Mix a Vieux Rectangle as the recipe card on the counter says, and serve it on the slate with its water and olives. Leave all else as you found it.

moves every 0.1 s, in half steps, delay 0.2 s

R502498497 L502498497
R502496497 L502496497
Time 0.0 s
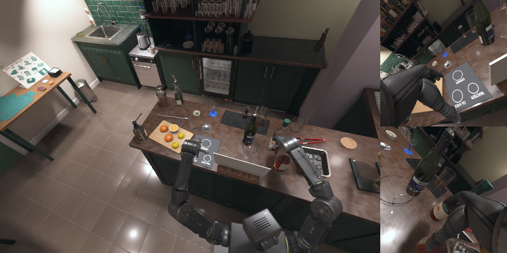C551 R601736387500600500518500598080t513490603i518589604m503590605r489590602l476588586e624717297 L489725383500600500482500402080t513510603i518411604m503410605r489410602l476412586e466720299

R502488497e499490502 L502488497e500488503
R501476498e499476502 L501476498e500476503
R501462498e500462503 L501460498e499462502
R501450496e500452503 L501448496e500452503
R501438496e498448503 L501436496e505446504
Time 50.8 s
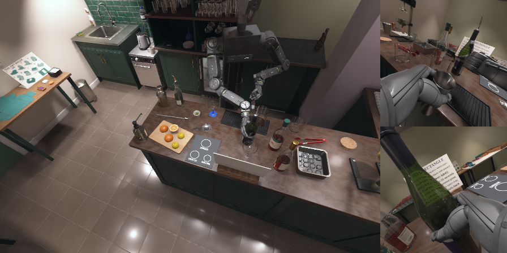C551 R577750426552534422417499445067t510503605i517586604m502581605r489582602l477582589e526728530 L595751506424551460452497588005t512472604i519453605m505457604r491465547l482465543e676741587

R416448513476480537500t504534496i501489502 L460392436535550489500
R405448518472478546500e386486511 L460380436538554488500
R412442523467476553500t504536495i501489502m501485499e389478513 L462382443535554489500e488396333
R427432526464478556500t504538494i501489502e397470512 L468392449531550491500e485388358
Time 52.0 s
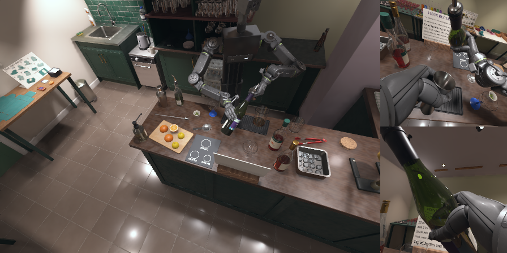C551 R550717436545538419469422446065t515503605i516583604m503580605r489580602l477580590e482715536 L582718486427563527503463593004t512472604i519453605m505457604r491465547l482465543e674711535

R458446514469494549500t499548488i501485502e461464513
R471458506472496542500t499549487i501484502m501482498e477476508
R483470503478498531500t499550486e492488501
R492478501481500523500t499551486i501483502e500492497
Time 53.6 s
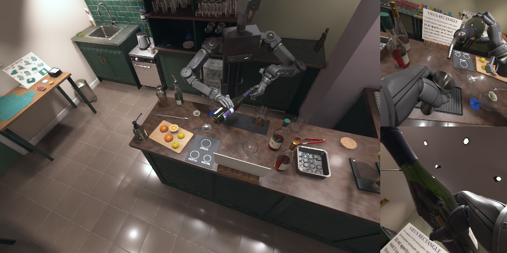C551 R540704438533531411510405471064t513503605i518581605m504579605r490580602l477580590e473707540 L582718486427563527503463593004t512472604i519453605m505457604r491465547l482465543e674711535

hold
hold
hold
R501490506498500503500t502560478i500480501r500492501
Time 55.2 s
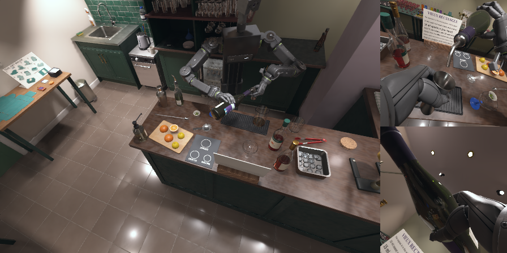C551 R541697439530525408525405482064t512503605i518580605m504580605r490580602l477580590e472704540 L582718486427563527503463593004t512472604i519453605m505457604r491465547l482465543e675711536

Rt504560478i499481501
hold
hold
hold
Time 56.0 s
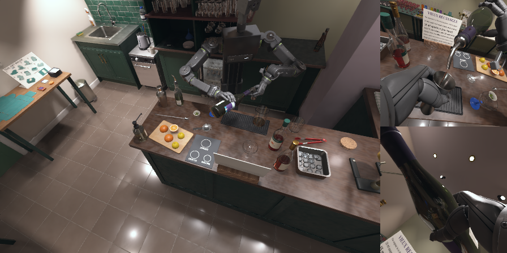C551 R541695439529524407528405484064t512503605i518580605m504580605r490580602l477580590e471703540 L582718486427563527503463593004t512472604i519453605m505457604r491465547l482465543e675711536

hold
Rt504560478l499501500
hold
hold
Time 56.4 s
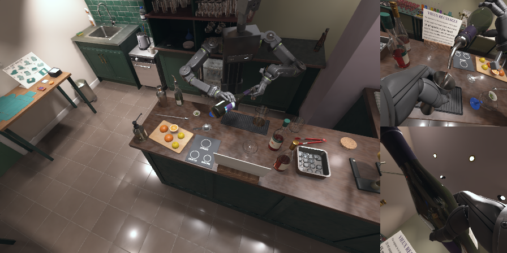C551 R541695439529524407528405484064t513503605i518580605m504579605r490580602l477579590e471703540 L582718486427563527503463593004t512472604i519453605m505457604r491465547l482465543e675711536

hold
hold
hold
hold
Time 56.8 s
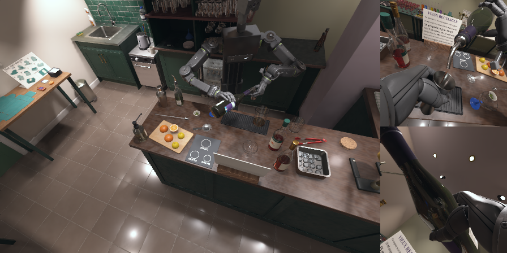C551 R541695439529524407528405484064t513503605i518581605m504579605r490580602l476580590e471703540 L582718486427563527503463593004t512472604i519453605m505457604r491465547l482465543e675711536

hold
hold
hold
hold
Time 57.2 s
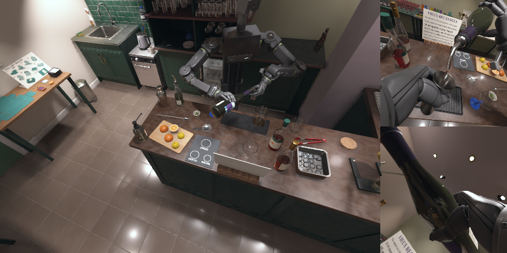C551 R541695439529524407528405484064t513503605i518581605m504579605r490580602l476580590e471703540 L582718486427563527503463593004t512472604i519453605m505457604r491465547l482465543e675711536

hold
hold
hold
hold
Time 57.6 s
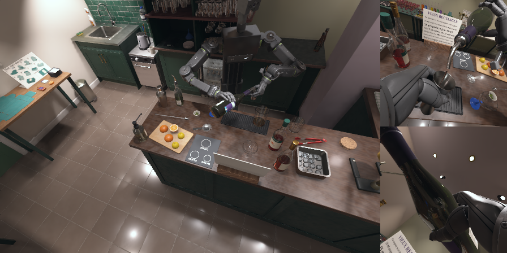C551 R541695439529524407528405484064t513503605i518581605m504579605r490580602l476580590e471703540 L582718486427563527503463593004t512472604i519453605m505457604r491465547l482465543e675711536

hold
Ri500482501m500478497r501491501
hold
hold
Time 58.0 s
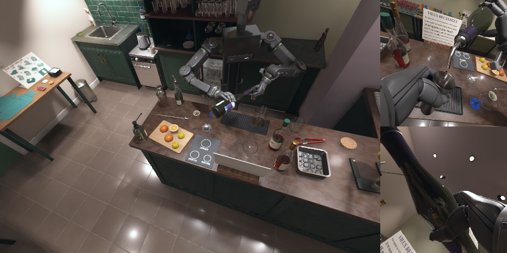C551 R541695439529524407528405484064t513503605i518581605m504579605r490580602l476580590e471703540 L582718486427563527503463593004t512472604i519453605m505457604r491465547l482465543e675711536

hold
hold
hold
hold
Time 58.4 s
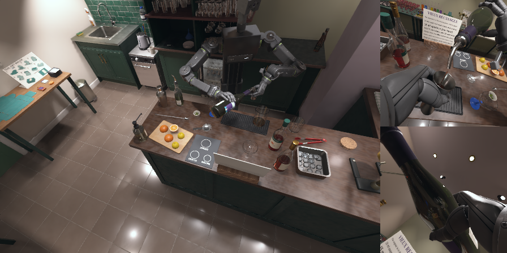C551 R541695439529524407528405484064t513503605i518581604m503580605r490580602l476580590e471703540 L582718486427563527503463593004t512472604i519453605m505457604r491465547l482465543e675711536

hold
hold
hold
R501506506505500494500
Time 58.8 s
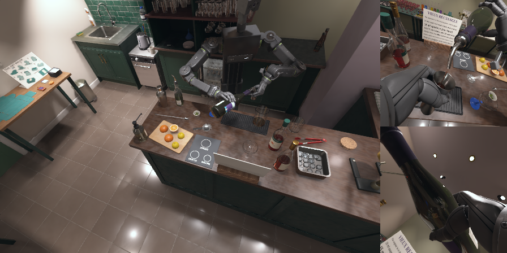C551 R541695439529524407528405484064t513503605i518581604m503580605r490580602l476580590e471703540 L582718486427563527503463593004t512472604i519453605m505457604r491465547l482465543e675711536

R501522506509500487500
R500542503518500479500e508518499
R500554503523500472500e511522498
R500554503523500472500e513524499
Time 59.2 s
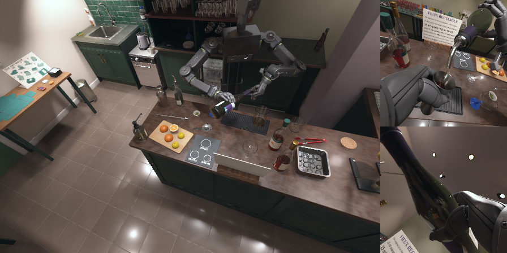C551 R541698440530526408523405481064t513503605i518581604m503580605r490580602l476580590e472705540 L582718486427563527503463593004t512472604i519453605m505457604r491465547l482465543e675711536

R501546506519500477500e512522501
R501526506512500487500e508512499
Re504504498
hold
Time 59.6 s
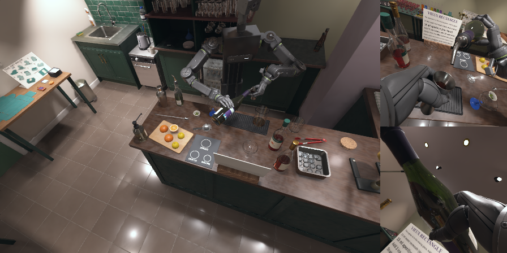C551 R541707439535532412508405469064t514503605i517581604m503579605r490580603l476580590e473709541 L582718486427563527503463593004t512472604i519453605m505457604r491465547l482465543e675711536

hold
hold
hold
hold
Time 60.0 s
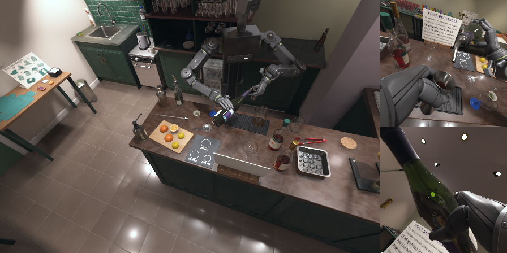C551 R541708439536533413506406467064t514503605i517581604m503580605r490580603l476580590e473709541 L582718486427563527503463593004t512472604i519453605m505457604r491465547l482465543e675711536

hold
hold
hold
hold
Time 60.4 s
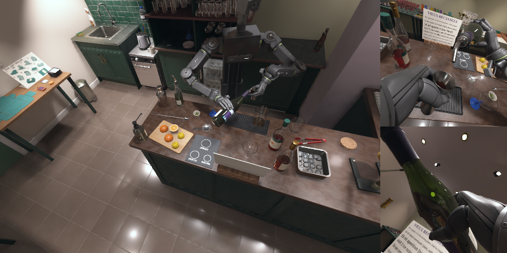C551 R541708439536533413507406467064t514503605i517581604m503580605r490580603l476580590e473709541 L582718486427563527503463593004t512472604i519453605m505457604r491465547l482465543e675711536

hold
R504496508502500497500 L504498505495500504500
R507498510507500490500 L505496506490500510500
R515502516517500480500 L511496508481500519500
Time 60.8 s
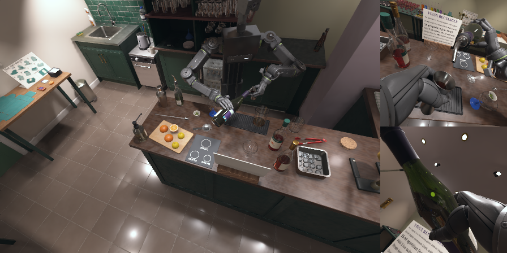C551 R541708439536533413506406467064t514503605i517581604m503580605r490580603l476580590e473709541 L582718486427563527503463593004t512472604i519453605m505457604r491465547l482465543e675711536

R524506522525500469500 L517498510473498527500
R532514521532502459500t501559478r500491500 L535498516468494531500
R540522517536504450500e526516484 L556496521469488529500
R550534502537508445500e548528475 L586494528475480521500
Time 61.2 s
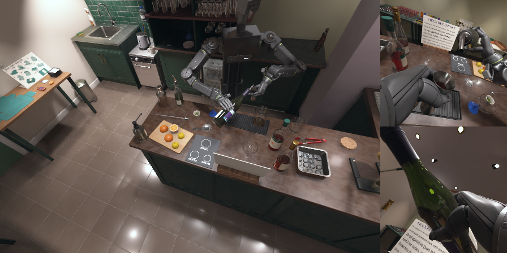C551 R543710441540537416494410457064t514503605i517581604m503580605r490580603l476580590e474710541 L584718486420557520506474596004t512472604i519453605m505457604r491465547l482465543e680715543

R560546489536514444500e568540468 L610492533482472514500
R568556478533518445500e586550466 L617492536487468508500
R573560471533520445500e603552464 L613490535491468506500
R575564468533522445500e612550468 L588490529493474503500
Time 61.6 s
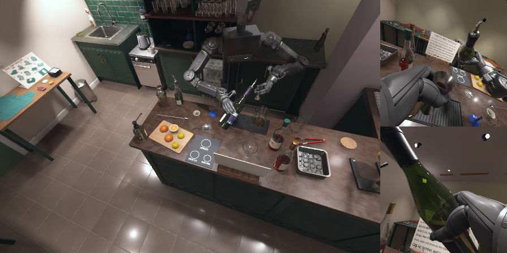C551 R552717441549539422464428441064t512503605i517581604m503580605r489580602l476580590e483716536 L598717489412548502496488599004t512472604i519453605m505457604r491465547l482465543e694712562

R575564465534522443500r501489501l500499500e620544471 L560492523496480502500
R573566464532522442500e624538476 L529494514
R572564466531522444500t505559478l500497501e625528482
R566558471530522448500l500500501e617518486
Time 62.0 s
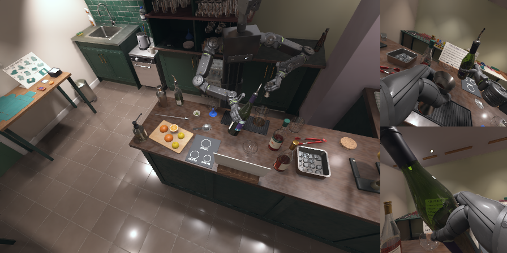C551 R565728434552537423436457436064t510504605i517581604m503580606r489581602l476581590e502724532 L613716493412546487481492598004t512472604i519453605m505457604r491465547l482465543e701703574

R557552480526520454500e604510489 L499498504
R541552488519516467500e581508494
R525554496514510478500t508559479i501481502r501489501l500497501e560506499 Lt503490498i499507498m500501500r500499499
R510548500e540506502
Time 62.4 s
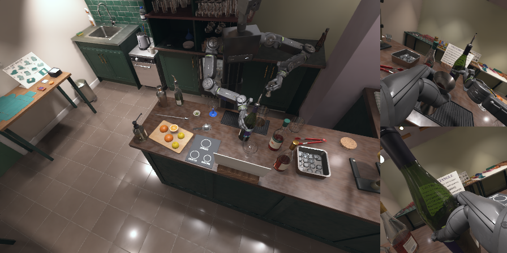C551 R576739428554534423421490440064t509504605i517581604m503580606r489581602l476581589e520727530 L614716493412546486480492598004t512472604i519453605m505457604r491465547l482465543e702703574

R500538503l499500500e526504502
R498522503e514502501
Re508500499
R499498504500500500500
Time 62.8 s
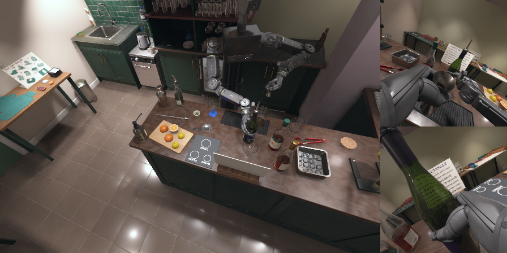C551 R578748427554533422418498443065t511504605i517582604m503580606r489581603l476580590e524729531 L614716493412546486480492598005t513472604i520452605m505456604r491464547l482464543e702703574

hold
hold
R496494505
hold
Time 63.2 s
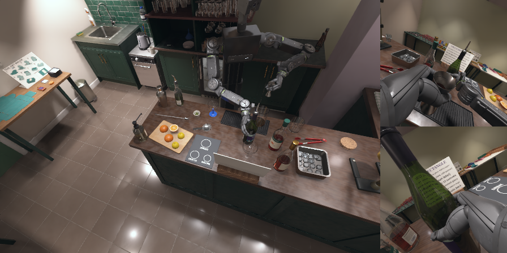C551 R578749427554533422418498443065t511504605i517582604m503580606r489581603l476581590e525729531 L614716493412546486480492598005t513472604i520452605m505456604r491464547l482464543e702703574

Rt508559478r500490501l499499500
L495498504
hold
hold
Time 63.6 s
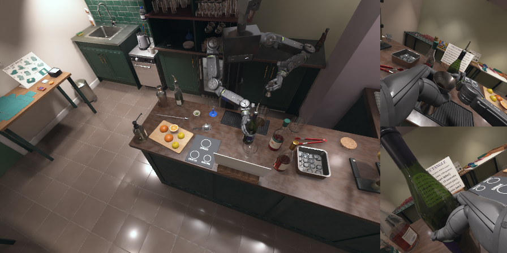C551 R578749427554533422418498443065t511504605i517582604m503580606r489581603l476580590e525729531 L613716493412546486480492598005t513472604i520452605m505456604r491464547l482464543e702703574

hold
hold
R496498505
R496500505
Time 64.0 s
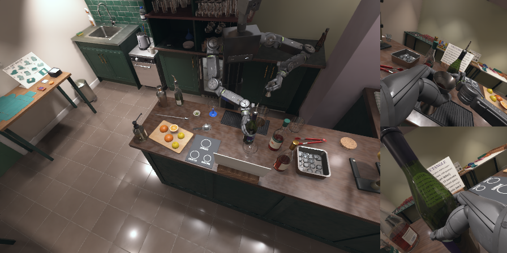C551 R578749427554533422418498443065t512504605i517582604m503580606r489581603l476580590e525729531 L613716493412546486480492598005t513472604i520452605m505456604r491464547l482464543e701703574

R496506505 L496498505
R498506503
R498508503
R496508505
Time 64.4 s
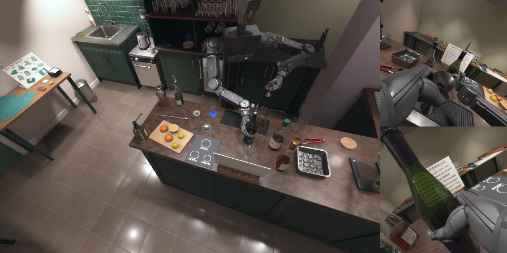C551 R578750427554533422418498443065t512504605i517582604m503580606r489581603l476580590e525729531 L613716493412546486480492598005t513472604i520452605m505456604r491464547l482464543e701703574

R495510504
R496510505
R496506505
R496506505
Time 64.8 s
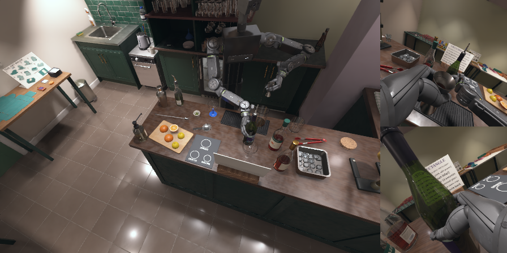C551 R578752427554533422418498443065t512504605i517582604m503580606r489581603l476580590e526729531 L613716493412546486480492598005t513472604i520452605m505456604r491464547l482464543e701703574

R496492505
hold
hold
hold
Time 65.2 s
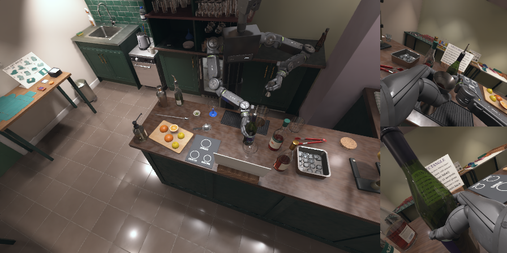C551 R578752427554533422418498442065t514504605i518582604m503580606r489581603l476579590e526729531 L613716493412546486480492598005t513472604i520452605m505456604r491464547l482464543e701704574

hold
hold
hold
hold
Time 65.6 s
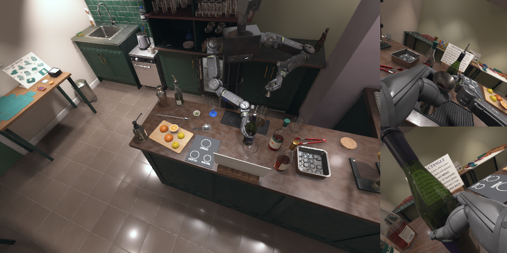C551 R578752427554533422418498443065t513504605i517582604m503580606r489581603l475580590e526729531 L613716493412546486480492598005t513472604i520452605m505456604r491464547l482464543e701703574

hold
Rt505559478i500480502m501477497r501491500
hold
hold
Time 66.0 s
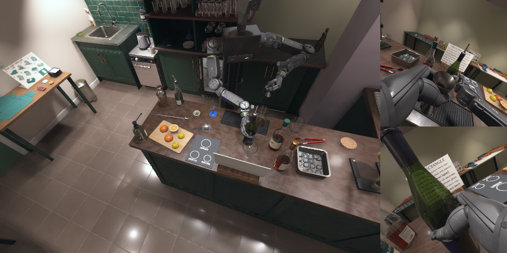C551 R578752427554533422418498443065t513504605i517582604m503580606r489581603l475580590e526729531 L613716493412546486480492598005t513472604i520452605m505456604r491464547l482464543e701703574

hold
R496494505
R496498505t503544490i500486502m501483499r501493501l500499500 L496498502498500499500
Rt500513500i500496501m500495500r500498500l500499500 L496504492496498495500
